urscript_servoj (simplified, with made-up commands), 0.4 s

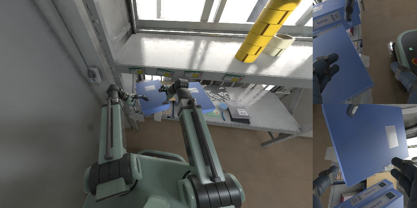R joints -15 101 23 17 -71 -3, 567 42 254, 40 39 -83, 85 19 49, 96, tips 0 -57 145, 12 56 147, -12 56 147. L joints 24 90 18 47 -101 -28, 479 167 211, 11 -74 -67, -97 6 -23, 96, tips 0 57 145, 12 -56 147, -12 -56 147. Torso joints 279. Camera 34 12 830, 61 9 -79, 15 -99 0
right: servoj([-0.2687, 1.7552, 0.023, 0.2952, -1.2376, -0.0504])
right: rq_move(61)
right: set_thumb([0.000, -0.057, 0.145])
right: set_index([0.012, 0.056, 0.147])
right: set_middle([-0.012, 0.056, 0.147])
left: servoj([0.4155, 1.5673, 0.018, 0.8249, -1.7625, -0.4932])
left: rq_move(62)
left: set_thumb([0.000, 0.057, 0.145])
left: set_index([0.012, -0.056, 0.147])
left: set_middle([-0.012, -0.056, 0.147])
set_torso([0.279])

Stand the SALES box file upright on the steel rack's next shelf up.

right: servoj([-0.3244, 1.6624, 0.032, 0.3164, -0.9491, 0.2019])
left: servoj([0.4651, 1.4517, 0.017, 0.9672, -1.7251, -0.8719])
left: rq_move(61)
